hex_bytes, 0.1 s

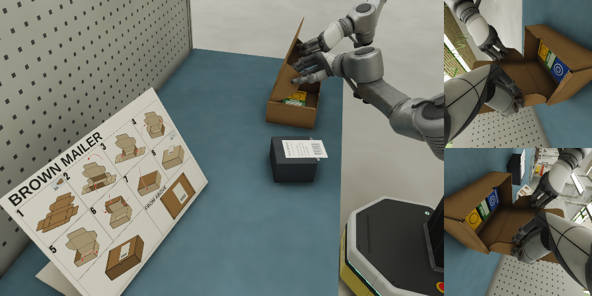R 286 521 1171, -79 50 36, -43 -1 -90, 0, tips 17 39 133, 28 52 134, 6 54 133, -11 56 130. L 228 520 974, -85 50 14, -15 2 -99, 0, tips 17 -42 132, 22 -55 134, 6 -57 133, -11 -61 130. Base. Camera 1540, 0 63 77, 100 0 0

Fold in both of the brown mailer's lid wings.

88E7E57D97E17427FAFFF8008008008008008008008008008008008008878157E483572C815FFB80080080080080080080080080080080C80A800800800
